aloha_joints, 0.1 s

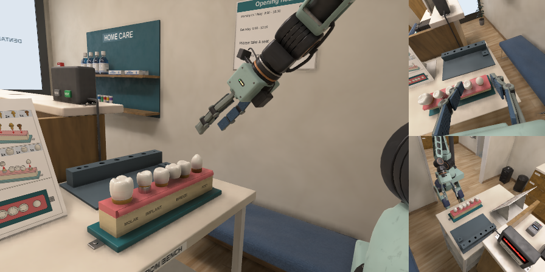R joints -21 -10 -63 133 49 18 105, 432 -261 214, 70 -15 -70, -21 -98 0, 76. Torso joints 346. Camera 130 314 315, 49 -85 -20, -86 -50 4
[-0.367, -0.179, -1.097, 2.320, 0.853, 0.318, 1.828, 0.55, 0.346]

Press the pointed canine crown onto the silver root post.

done
